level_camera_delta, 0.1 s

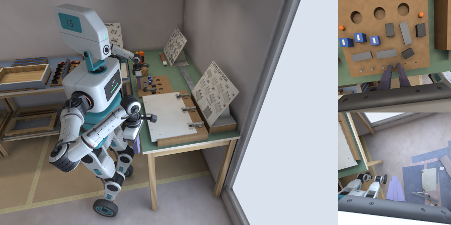R -139 749 631, 0 100 0, -19 0 -98, 0. L -248 1011 1563, 0 100 0, 21 0 -98, 21. Base. Camera 1028, 1 64 77, 100 -1 0

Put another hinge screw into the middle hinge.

L500500500500500500479 B500500500
